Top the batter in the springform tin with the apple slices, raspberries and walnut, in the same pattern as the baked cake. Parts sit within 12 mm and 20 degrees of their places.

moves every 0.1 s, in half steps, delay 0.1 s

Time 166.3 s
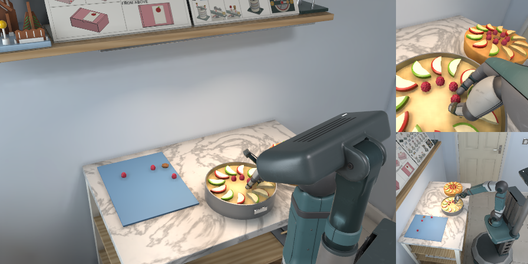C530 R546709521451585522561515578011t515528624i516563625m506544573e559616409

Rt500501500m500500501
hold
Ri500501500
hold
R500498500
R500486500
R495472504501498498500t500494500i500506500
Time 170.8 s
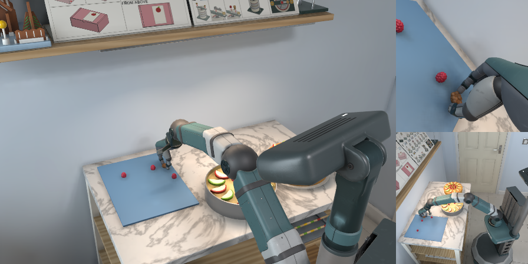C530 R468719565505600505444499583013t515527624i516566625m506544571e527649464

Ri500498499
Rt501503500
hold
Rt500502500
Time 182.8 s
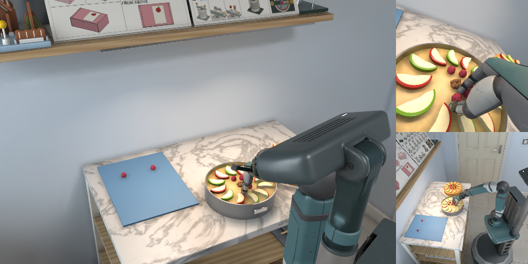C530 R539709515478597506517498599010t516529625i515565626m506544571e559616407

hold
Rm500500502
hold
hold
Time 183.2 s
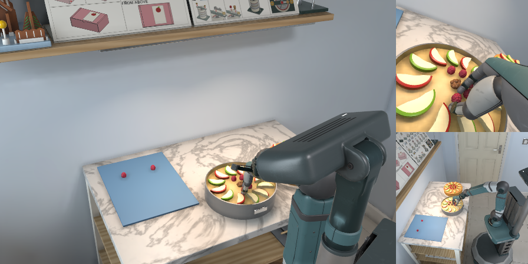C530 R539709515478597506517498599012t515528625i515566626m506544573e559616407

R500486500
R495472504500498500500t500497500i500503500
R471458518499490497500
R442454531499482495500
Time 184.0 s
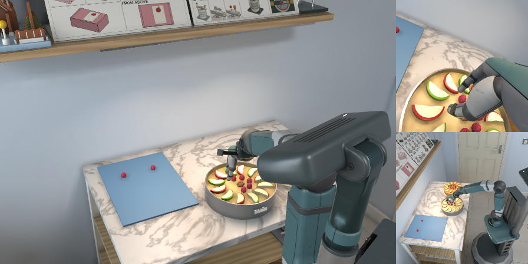C530 R523699525482598502498498600016t515525625i515569626m506544574e557617415

R374510562502468492500
R374512562502470492500
R374516562504470493500
R375518561504472493500
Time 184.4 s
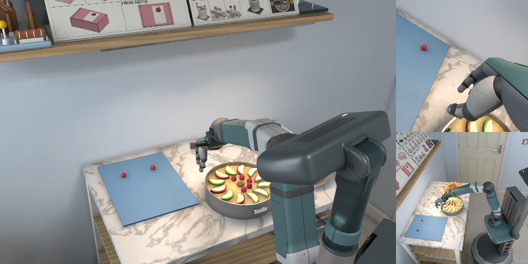C530 R498701538489599499475499597016t515525625i515569626m506544574e547622434

R375520561504474493500
R377522562504474493500
R386524558504476493500
R398524551506480494500
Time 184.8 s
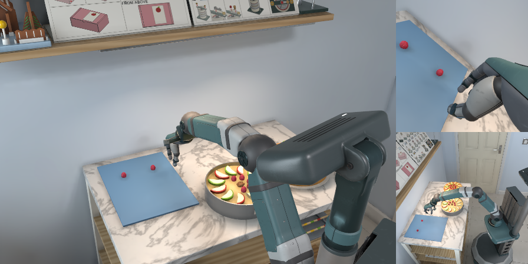C530 R473705551496600499457499590016t515525625i515569626m506544574e534634452

R425520537505486496500
R453514523503492499500
R478508510
R493504503502498501500
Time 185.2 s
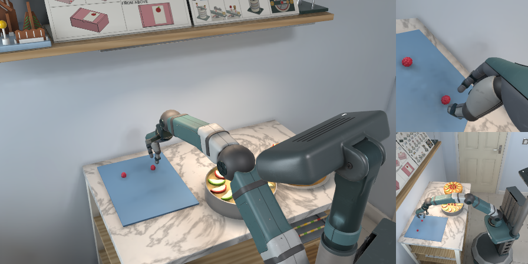C530 R458709560500600501447499585016t515525625i515569626m506544574e523648462

hold
R500500500
R499502502
R499516502
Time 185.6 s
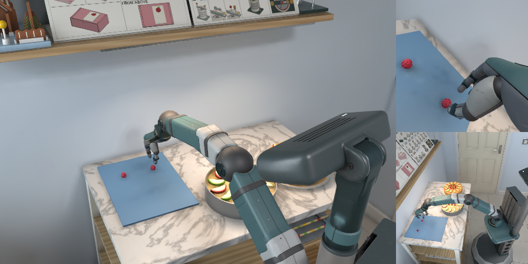C530 R457709560499600501446499584016t515525625i515569626m506544574e523649462

R500532500
R500542500
R500538500
R502528501
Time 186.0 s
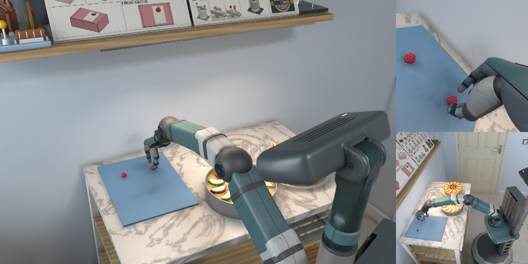C530 R456716560499600501446499584016t515525625i515569626m506544574e523650463

R502516501
R500508500
hold
R500500500
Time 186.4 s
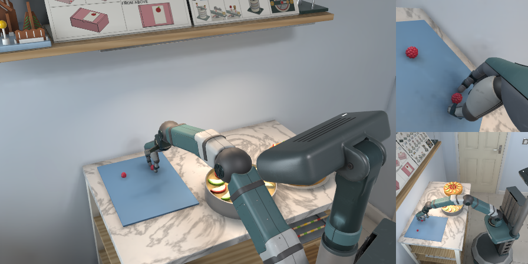C530 R456719560499600501446498584016t515525625i515569626m506544574e522651464

Rt500507500i500494500
hold
Rt500507500i500493500
Rt500506500i500493500
Rt500501499i500497499
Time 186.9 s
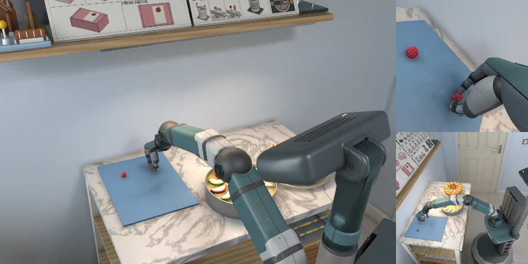C530 R457719560499600501446498584007t515531625i515563626m506544574e522651464

Rt500502499i500497499m500500499
R500502500
Rm500500498
hold
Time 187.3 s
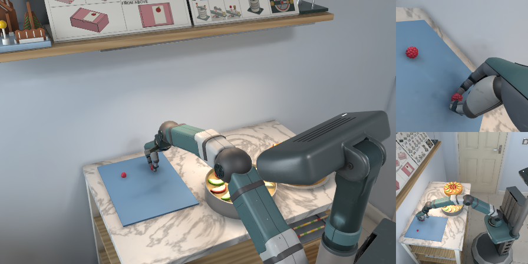C530 R457719560499600501446498584006t515531625i515562626m506544573e522651464

hold
R500486500
R505470499
R527450486500502500500
R553438473500506500500
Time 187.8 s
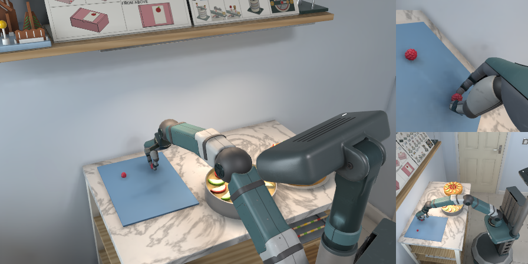C530 R457716560499600501446499584006t515531625i515562626m506544572e523650463

R583440459500508500500
R605454449500510500500
R619468441498512499500
R623476438498514499500
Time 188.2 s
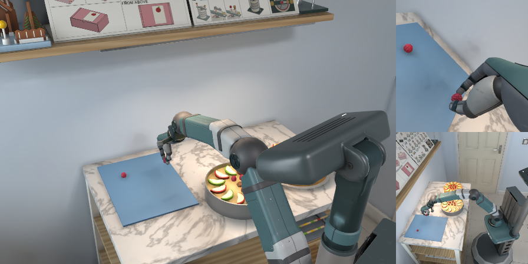C530 R473705552499600502451498587006t515531625i515561626m506544572e533635452

R625482439498516499500
R626486440498516499500
R626490440498518499500
R626492440498520499500
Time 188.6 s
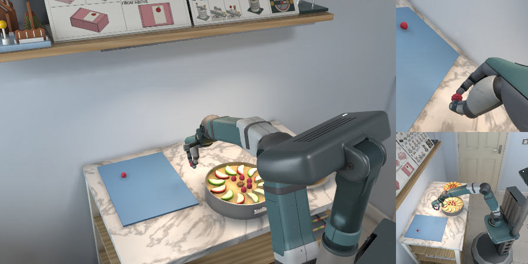C530 R498701539499600502461498592006t515531625i515561626m506544572e546623435

R619494445498518499500
R606498451498518499500
R582502465498514499500
R553504478498508499500
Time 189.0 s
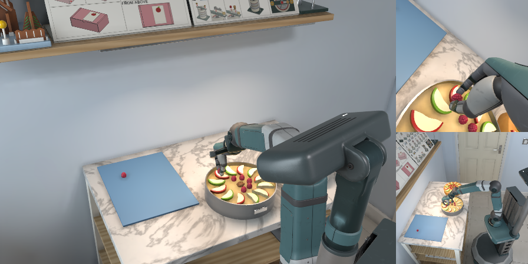C530 R521700527499600502474498596006t515531625i515561626m506544572e555617419

R527504493498504499500
hold
hold
hold
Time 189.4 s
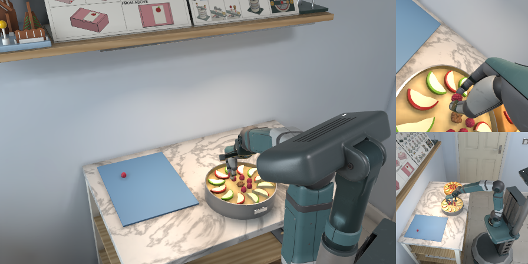C530 R528700524499600502478498598006t515531625i515561626m506544572e557617415

hold
hold
R502516501
R502532501
R499538502500500500500
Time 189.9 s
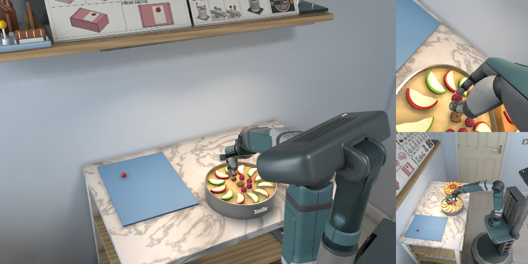C530 R528701524500600502478498598006t515531625i515561626m506544572e557617416

R500534500
R500524500
R500516500i500499499
R500508500t500501500i500499500
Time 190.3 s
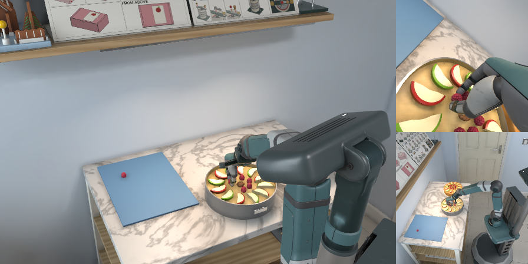C530 R528708525500600502478498598006t515531625i515561626m506544572e556617419

Rt500499500i500501500
Rt500497500i500503500
Rt500496500i500504500
hold
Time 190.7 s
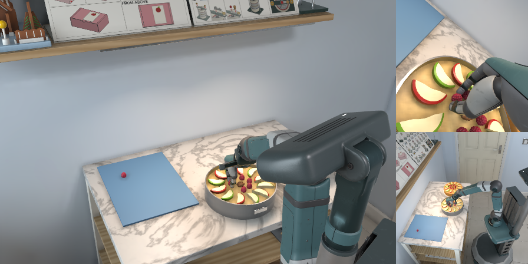C530 R528709524500600502478498598008t515530625i515563626m507544572e556617419

Rt500499500m500500501
Rm500500502
hold
Ri500499500
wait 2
R500488500
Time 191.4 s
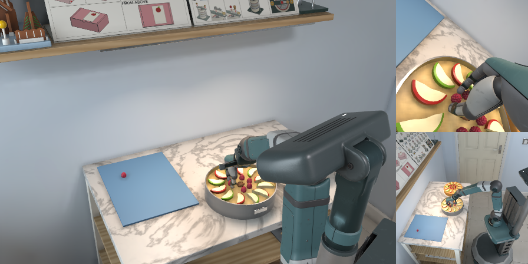C530 R528709525500600502478498598012t515528625i515565626m507544574e556617419

R495472501t500497500i499504500
R473458507502496501500
R445454514501490503500i500503500
R413464520501486503500
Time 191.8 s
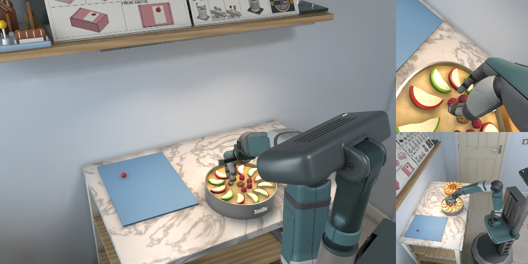C530 R526704525499600502477498597015t515526625i515568626m507544574e556617418

R391482526500484504500
R380496529501486505500
R378502529502486508500
R376506528502486508500
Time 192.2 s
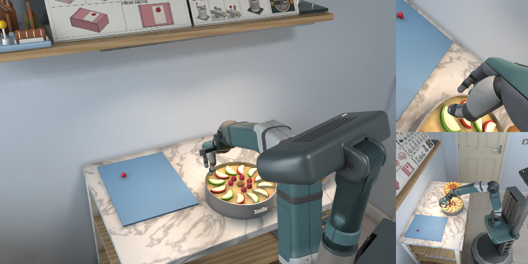C530 R506699531497600502467497594016t515525625i515569626m507544574e551619425

R374508527500488507500
R374512527500488507500
R377514527500490507500
R378516529500490507500
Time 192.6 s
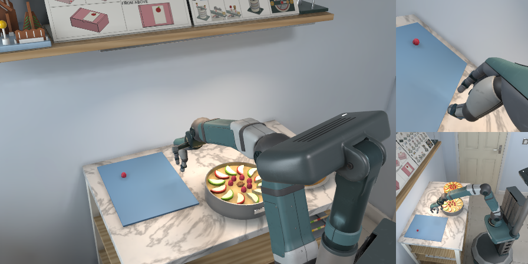C530 R481701537492600502459495591016t515525625i515569626m507544574e541624437

R378516529502490508500
R376518528502492508500
R380520526500494507500
R387522526500494507500
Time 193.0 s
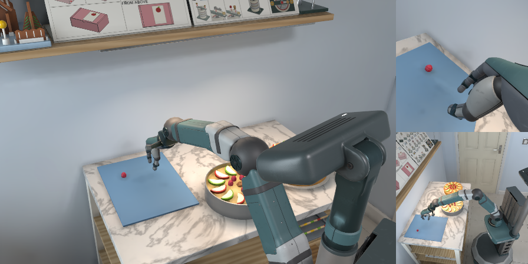C530 R455704543488599501453493588016t515525625i515569626m507544574e529634449

R400522524501494505500
R427518517501496505500
R454512510
R481506505
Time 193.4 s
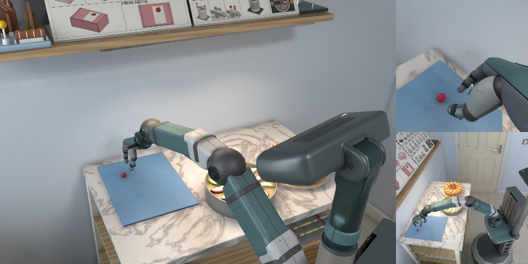C530 R435708548485599500450492586016t515525625i515569626m507544574e517648457

R495502501
hold
hold
R495518497
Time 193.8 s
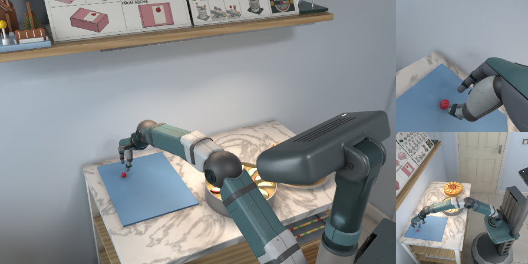C530 R432709549484599500450491586016t515525625i515569626m507544574e515650458

R490534494500498500500
R490542494
R495538497
R498530499
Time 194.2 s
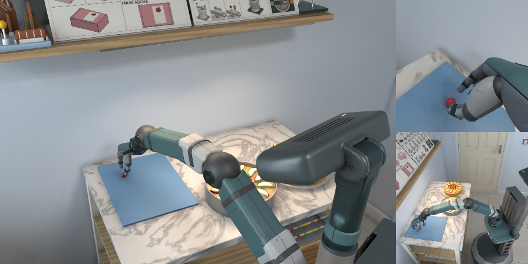C530 R431714548484599500449491585016t515525625i515569626m507544574e514651458

R498518499
hold
R500500500
Rt500507500i500493500
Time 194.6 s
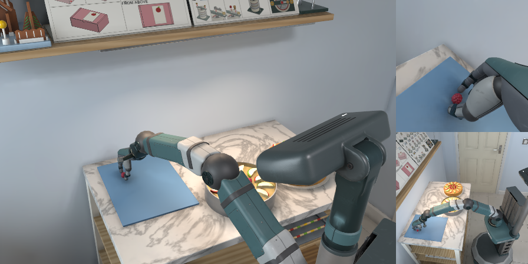C530 R431719547484599500449491585016t515525625i515569626m507544574e514652459

hold
R500502500t500507500i500493500
Rt501506499i501492499
Rt500501499i500496499
